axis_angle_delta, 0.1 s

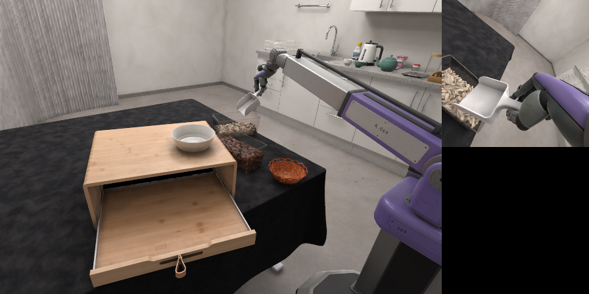R -101 -885 223, 0 3 -100, -18 -98 -3, 12, tips 15 32 121, 24 61 123, 6 57 122, -8 29 64, -17 31 57. Camera 849 60 594, -53 -70 -47, -81 58 4

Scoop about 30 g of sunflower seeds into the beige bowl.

position: 0.0 0.0 -0.2; rotation: 0.16 -0.15 -0.98 0.3; gripper: 0.0; thumb: 0.4 1.8 -0.7; index: -0.1 -0.8 -0.2; middle: 0.0 -0.6 -0.3; ring: 0.0 0.0 -0.1; little: 0.1 0.0 0.1
